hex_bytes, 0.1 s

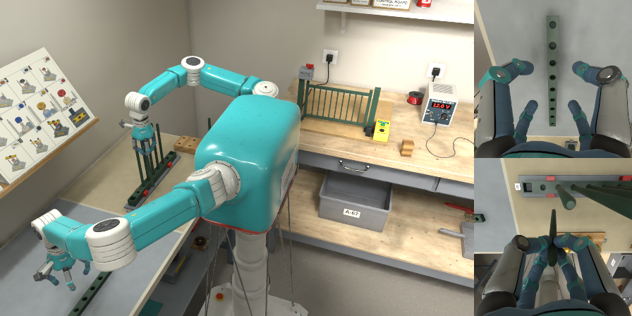R -358 894 1265, 0 100 1, 91 0 41, 6, tips 0 -11 122, 11 0 123, 0 8 122, -8 0 122. L -503 983 753, 1 100 0, -90 1 -44, 68, tips 0 41 123, 41 0 123, 0 -41 123, -41 0 123. Base. Camera 1132, -1 59 81, 100 1 0

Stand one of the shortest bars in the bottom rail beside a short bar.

80F779830800800800FFF800800800800800800800800800800800800800800800800800800758800800800800800800800800800800800800800800800
